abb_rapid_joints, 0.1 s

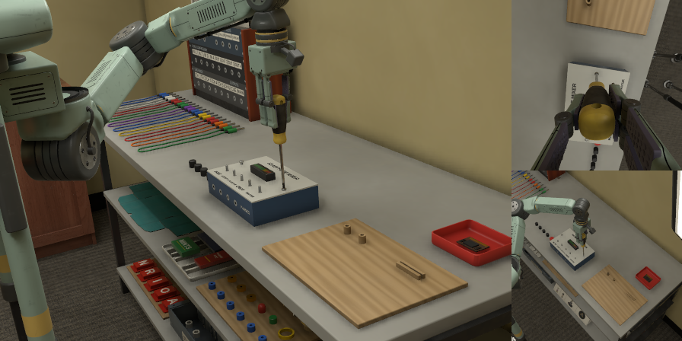R joints -48 109 67 105 65 106 20, 651 -68 222, 0 0 -100, -100 -10 0, 30. Torso joints 611. Base. Camera -8 -1182 576, 44 83 -34, 86 -50 -8
MoveAbsJ [-48.0,108.5,67.2,105.4,65.0,105.5,19.8], vmax, fine, tool0;
g_MoveTo 30.3;
Set_torso [610.5];
Set_base [0.0,0.0,0.0];

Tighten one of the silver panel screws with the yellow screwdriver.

MoveAbsJ [-47.6,108.1,67.3,105.2,65.6,105.8,48.3], vmax, fine, tool0;
g_MoveTo 19.3;
